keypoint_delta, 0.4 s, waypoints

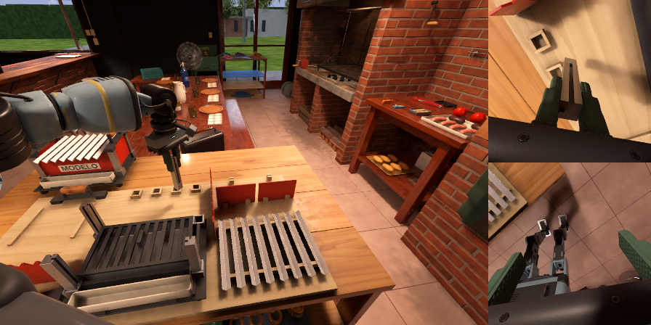R 339 192 155, 0 100 0, 96 0 -29, 110. L -222 370 523, 0 100 0, -49 -1 -87, 20. Base. Head 17 34. Camera 526, 0 57 82, 100 0 0

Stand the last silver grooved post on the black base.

R500499500499500499499500499 L524487466503500527500500474 B500500500
